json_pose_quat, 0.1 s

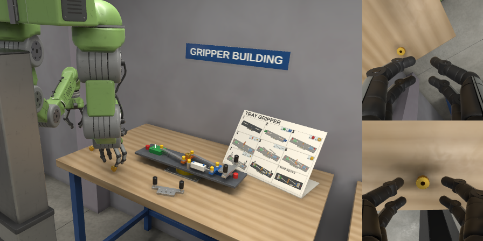R 401 108 905, 0 0 -100, 1 -100 0, 59, tips 19 -37 146, 18 38 146, -18 37 146, -18 -37 146. L 426 402 1010, 0 0 -100, -83 55 0, 23, tips 19 19 146, 18 -19 146, -18 -19 146, -18 18 146. Base. Camera -469 -825 1534, 80 52 -32, 55 -83 4
{"right": {"position": [0.401, 0.108, 0.905], "rotation": [0.001, 1.000, 0.006, -0.002], "gripper": 0.059, "thumb": [0.019, -0.037, 0.146], "index": [0.018, 0.038, 0.146], "middle": [-0.018, 0.037, 0.146], "ring": [-0.018, -0.037, 0.146]}, "left": {"position": [0.426, 0.402, 1.010], "rotation": [0.000, 0.473, -0.881, 0.000], "gripper": 0.023, "thumb": [0.019, 0.019, 0.146], "index": [0.018, -0.019, 0.146], "middle": [-0.018, -0.019, 0.146], "ring": [-0.018, 0.018, 0.146]}, "base": [0.000, 0.000, 0.000]}

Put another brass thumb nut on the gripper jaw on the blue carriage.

{"right": {"position": [0.402, 0.108, 0.904], "thumb": [0.019, -0.037, 0.147], "middle": [-0.018, 0.038, 0.146], "ring": [-0.018, -0.038, 0.146]}, "left": {"index": [0.018, -0.020, 0.146]}}
